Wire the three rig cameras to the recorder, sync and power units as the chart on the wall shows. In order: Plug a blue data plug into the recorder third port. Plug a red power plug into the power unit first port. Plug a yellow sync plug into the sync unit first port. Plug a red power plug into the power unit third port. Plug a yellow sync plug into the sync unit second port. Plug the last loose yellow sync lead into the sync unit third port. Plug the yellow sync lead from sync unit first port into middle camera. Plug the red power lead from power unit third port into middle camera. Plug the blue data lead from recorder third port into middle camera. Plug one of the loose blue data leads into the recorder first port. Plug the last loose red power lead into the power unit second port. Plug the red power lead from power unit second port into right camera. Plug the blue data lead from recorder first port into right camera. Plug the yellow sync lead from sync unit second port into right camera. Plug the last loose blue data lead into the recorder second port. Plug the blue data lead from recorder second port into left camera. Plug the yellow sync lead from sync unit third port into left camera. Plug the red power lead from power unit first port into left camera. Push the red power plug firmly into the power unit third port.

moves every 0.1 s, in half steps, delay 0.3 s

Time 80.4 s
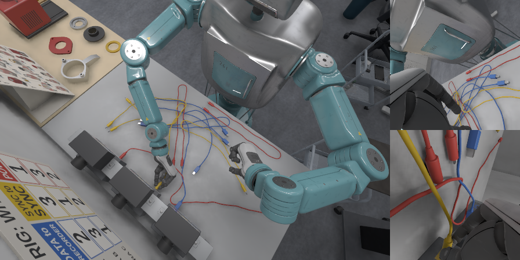C568 R466691266452554431586514451000t518538624i516558626m507545563e447630371 L529637278469595501494500400012t515472624i515434626m506457574e601612272

R480502486501502507500t502538478i509459473
R478502485502502505500
Rt502531481i508465476
hold
Rt496494503i499502501m500498511
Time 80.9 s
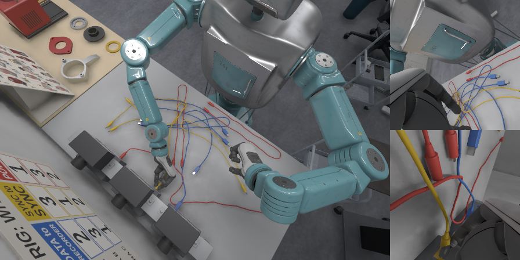C568 R465689265450553431586516451000t519544622i517552624m507545563e447629370 L529637278469595501494500400012t515472624i515434626m506457574e601612272

Rt496497503i500499501
R490514498t497497503
R491514500499504497500t498501500i501493498
R491514500497504496500t499501499m500501499
Ri501494497
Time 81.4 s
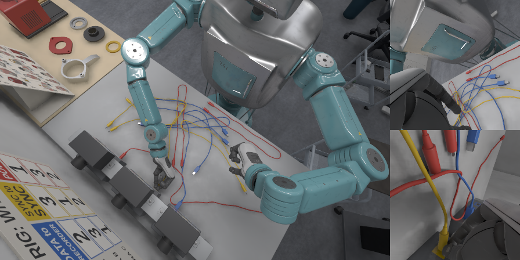C568 R464689264450553431586516451000t518543622i516554625m507543569e448628370 L529637278469595502494500400012t515472624i515434626m506457574e601612272

Rm500500498
R492512498
hold
R498502499500500500500m500500499
hold
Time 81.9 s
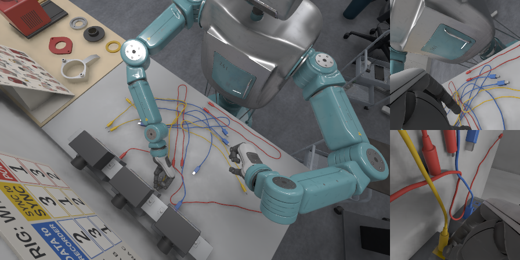C568 R465689265450553431585514450000t516544623i516555626m507544572e447630371 L529637278469595502494500400012t515472624i515434626m506457574e601612272

hold
R498504499t499502500i501493498
R500500500m500500499
Rt499503499
Rt499505498i501492497
Rt500506498i502491497m500500499
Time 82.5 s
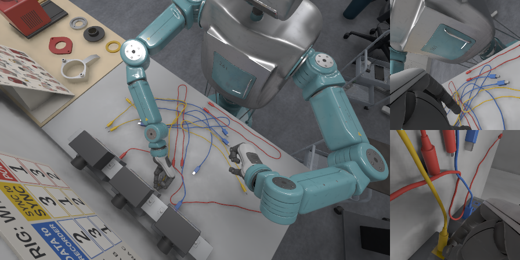C568 R465689265450553431585514450000t517543623i516554625m507544571e447630371 L528637278469595502494500400012t515472624i515434626m506457574e601612272

hold
Rt500499499i501497498m500500501
Rt499490501i499506500m499500503
Rt498485501i498512500m499500505
Rt498485502i498512501m500500502
Rt498487501m500500502
Rt498489501
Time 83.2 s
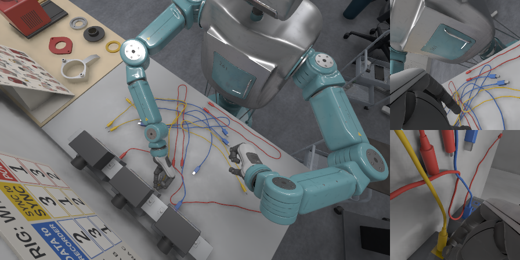C568 R465689265450553431585514450000t517542623i517554625m507544570e447630371 L528637278469595502494500400012t515472624i515434626m506457574e601612272

Rt498490501i500501500
hold
Rt497493502
hold
hold
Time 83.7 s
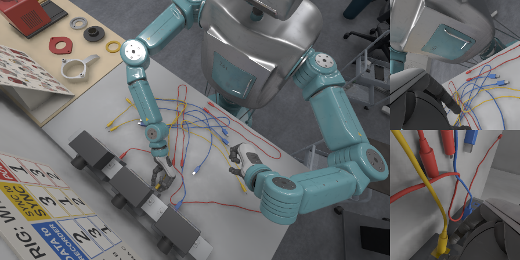C568 R465689265451553431585514450011t516529623i515566626m506544574e447630371 L528637278469595502494500400012t515472624i515434626m506457574e601612272

hold
R492502498t496494501
R494512504497504496500
R494520513495508491500
R499520517494510490500t497496501
R508512520494508490500t500501500
R511510519494508490500t502505499
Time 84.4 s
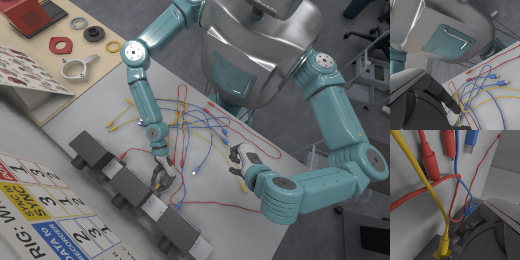C568 R465690266450553432584512448015t514525625i515566626m506544575e446632372 L528637278469595502494500400012t515472624i515434626m506457574e601612272

R509508518492508489500
Rt502504499
hold
R500500500
hold
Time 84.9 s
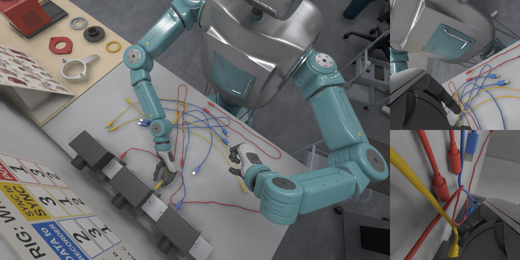C568 R467694271450554432581501441013t514527625i515566626m506544575e445644380 L528637278469595502494500400012t515472624i515434626m506457574e601612272

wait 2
R509492500500504500500t500504500i500495500
R517486501500506500500
R515490501t500504500i500495500
R504498500498502499500t500504500i500495500
Ri501495500
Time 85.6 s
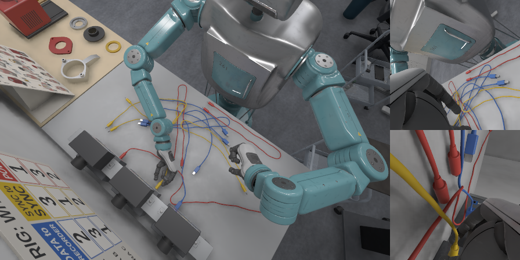C568 R467694271450553432580501441011t515528624i515566626m506544575e445646381 L528637278469595502494500400012t515472624i515434626m506457574e601612272

R500500500t500504500i501494500
Rt500504500i501494500
Rt500504500i500498500
Rt500504500i500500499
Rt500504498i501491497m500500499
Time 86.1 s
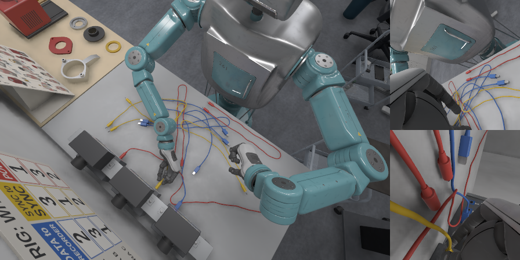C568 R469692271448553433579500438001t515535624i516557626m506544574e446647381 L528637278469595502494500400012t515472624i515434626m506457574e601612272

Rt501513495i503481493m500500497
Rt502521491i505474489
Rt503523490i505474488m500500497
Rm500500497
Ri505475488m500500497
